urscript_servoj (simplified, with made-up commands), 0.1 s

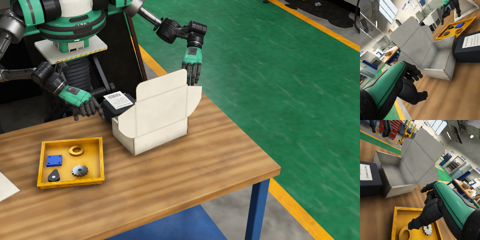R joints 50 49 -32 94 76 -60 -16, 597 -218 990, 18 17 -97, 75 61 24, 63, tips 15 -7 124, 15 100 125, 6 43 74, -10 40 67, -21 39 60. L joints 43 39 -16 93 71 -72 -26, 589 215 993, 18 -19 -97, -68 68 -26, 39, tips 15 -20 125, 21 -74 125, 4 -74 125, -13 -75 121, -28 -77 109. Torso joints 267. Base. Camera 1915 -792 1973, -66 49 -57, 58 81 2
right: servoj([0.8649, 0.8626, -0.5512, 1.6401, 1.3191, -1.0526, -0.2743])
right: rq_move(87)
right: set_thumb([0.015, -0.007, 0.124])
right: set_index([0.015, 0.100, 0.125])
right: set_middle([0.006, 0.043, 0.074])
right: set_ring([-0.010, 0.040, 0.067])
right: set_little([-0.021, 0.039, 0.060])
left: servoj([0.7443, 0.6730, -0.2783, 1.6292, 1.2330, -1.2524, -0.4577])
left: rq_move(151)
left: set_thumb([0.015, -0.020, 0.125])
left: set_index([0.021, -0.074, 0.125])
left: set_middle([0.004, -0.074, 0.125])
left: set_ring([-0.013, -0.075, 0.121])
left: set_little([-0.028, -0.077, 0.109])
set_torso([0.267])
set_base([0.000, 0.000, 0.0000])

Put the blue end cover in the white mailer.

right: servoj([0.8543, 0.8986, -0.5514, 1.6708, 1.2189, -1.0536, -0.0932])
right: rq_move(133)
right: set_thumb([0.015, 0.005, 0.124])
right: set_index([0.015, 0.088, 0.126])
left: servoj([0.7447, 0.6726, -0.2785, 1.6278, 1.2332, -1.2523, -0.4586])
left: rq_move(150)
left: set_thumb([0.015, -0.021, 0.125])
left: set_index([0.021, -0.073, 0.125])
left: set_little([-0.027, -0.076, 0.109])
